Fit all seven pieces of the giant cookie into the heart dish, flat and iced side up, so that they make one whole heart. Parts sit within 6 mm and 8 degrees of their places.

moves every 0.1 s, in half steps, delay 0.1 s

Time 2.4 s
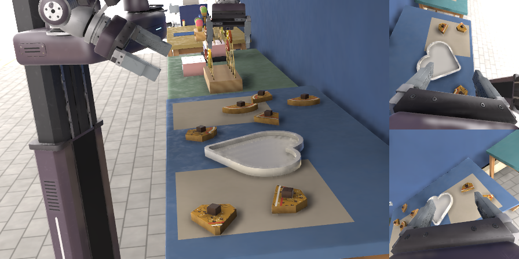C518 R481545506584554499480530407094e431446510 L520554601492570429400493504094e510446640

R500526500e500528500 L498526499e500528500
R498542499e501542498 L498542499e502542501
R498552501e500552494 L500552500e506552500
R499552502e500554494 L499552502e504552501
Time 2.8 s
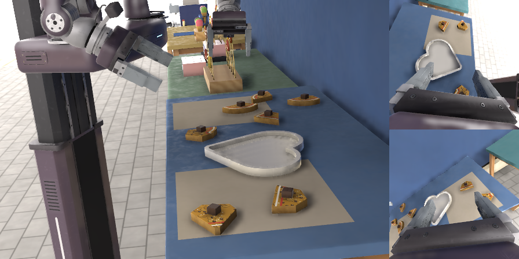C518 R481554506584554499480530407094e431454509 L520562600492570429400493504094e511454640

R499550502e501550496 L498550501e502550501
R498546501e500548500 L498546501e500546500
R498544499e499544502 L498544499e498544499
R500538500e500540506 L500538500e494540498
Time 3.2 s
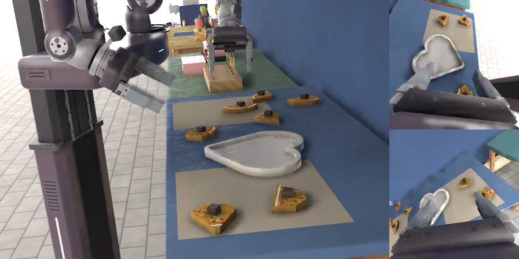C518 R481564506584554499480530407094e431464509 L520573601492570429400493504094e511465640

R499528502e499528512 L500526500e490530499
L498512501
L498502501
R498498499
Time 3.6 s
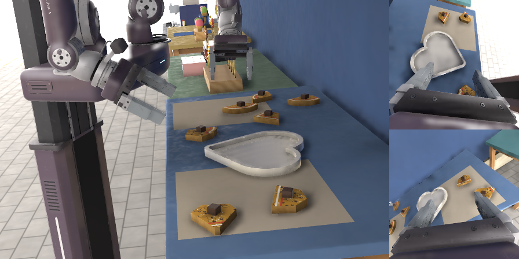C518 R481568506584554499480530407094e431468510 L520576601492570429400493505094e510468640

hold
hold
L502504509504496499460
L504508522509490496460
